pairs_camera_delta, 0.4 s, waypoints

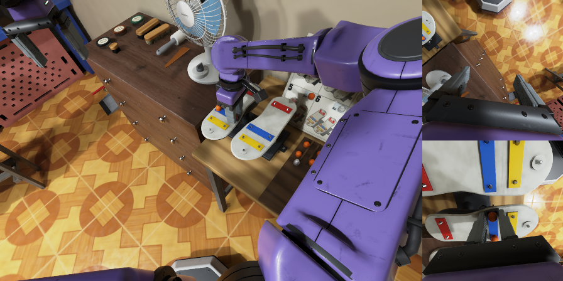R 71 -80 660, 12 55 83, -55 73 -40, 28. L -347 -196 503, 13 55 83, -99 15 5, 94. Base. Camera 681, -13 -55 -83

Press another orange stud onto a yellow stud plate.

R: position x=+13 y=-13 z=-47 rotation rx=+0.0 ry=+0.3 rz=+0.4 grip=+3 | base forward=+0 left=+0 turn_left=+0.0
